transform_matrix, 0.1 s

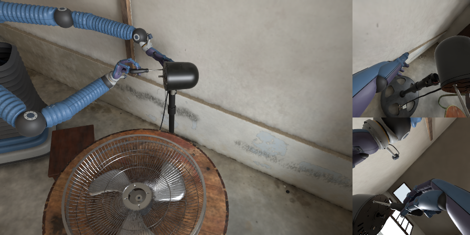R 915 -409 834, 74 -66 16, 0 23 97, 16, tips 14 25 144, 24 53 142, 6 60 143, -9 35 58. L 1046 -357 763, -11 -87 -49, -88 -15 45, 5, tips 62 -120 84, 26 -137 132, -5 -143 138, -21 -132 135. Camera 765 -1476 1616, 23 65 -73, 96 -29 5
right matrix: 0.677 -0.004 0.736 0.915 0.716 0.233 -0.658 -0.409 -0.169 0.972 0.161 0.834; gripper: 0.016; thumb: 0.014 0.025 0.144; index: 0.024 0.053 0.142; middle: 0.006 0.060 0.143; ring: -0.009 0.035 0.058
left matrix: 0.463 -0.880 -0.106 1.046 -0.479 -0.149 -0.865 -0.357 0.745 0.451 -0.491 0.763; gripper: 0.005; thumb: 0.062 -0.120 0.084; index: 0.026 -0.137 0.132; middle: -0.005 -0.143 0.138; ring: -0.021 -0.132 0.135

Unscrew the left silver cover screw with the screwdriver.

right matrix: 0.690 -0.023 0.724 0.917 0.724 0.054 -0.688 -0.409 -0.024 0.998 0.054 0.834; gripper: 0.001; thumb: 0.017 0.051 0.142; index: 0.022 0.044 0.139; middle: 0.006 0.044 0.134; ring: -0.009 0.035 0.059
left matrix: 0.463 -0.880 -0.105 1.046 -0.479 -0.149 -0.865 -0.357 0.745 0.451 -0.490 0.763; thumb: 0.062 -0.121 0.084; ring: -0.021 -0.133 0.135
